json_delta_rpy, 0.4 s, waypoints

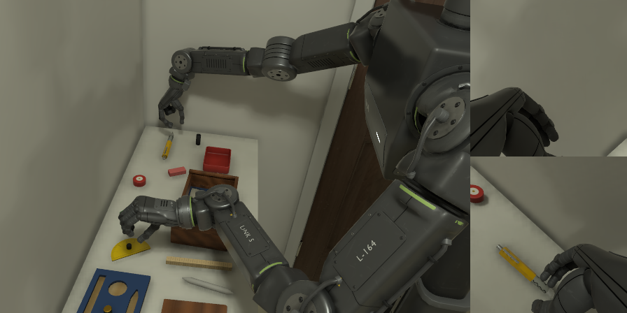R 574 -427 861, -39 2 -92, 91 12 -39, 24, tips 13 21 104, 20 58 105, 5 58 105, -8 34 56, -18 33 50. L 552 89 914, 62 22 -75, -76 -5 -64, 20, tips 15 0 104, 17 -32 94, 4 -34 92, -9 -32 89, -18 -35 82. Base. Camera 338 636 1516, 3 -82 -57, -99 -12 12

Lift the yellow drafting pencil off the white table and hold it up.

{"right": {"position": {"x": 0.1, "y": -3.6, "z": -2.2}, "rotation": {"roll": -0.8, "pitch": 0.1, "yaw": -0.2}, "thumb": {"thumb_x": 0.1, "thumb_y": -0.4, "thumb_z": 0.2}, "index": {"index_x": 0.2, "index_y": 0.0, "index_z": 0.4}, "middle": {"middle_x": 0.0, "middle_y": -0.5, "middle_z": 0.1}, "ring": {"ring_x": 0.0, "ring_y": -0.3, "ring_z": 0.2}, "little": {"little_x": 0.2, "little_y": 0.0, "little_z": 0.0}}, "left": {"position": {"x": -0.2, "y": 0.2, "z": 0.1}, "rotation": {"roll": -0.2, "pitch": 0.1, "yaw": 0.1}, "thumb": {"thumb_x": -0.1, "thumb_y": 0.1, "thumb_z": 0.0}, "index": {"index_x": 0.0, "index_y": 0.1, "index_z": -0.1}, "middle": {"middle_x": 0.0, "middle_y": 0.1, "middle_z": 0.0}, "ring": {"ring_x": 0.2, "ring_y": -0.5, "ring_z": 0.6}, "little": {"little_x": 0.0, "little_y": -0.7, "little_z": 0.7}}, "base": {"forward": 0.1, "left": 0.1, "turn_left": 0.0}}
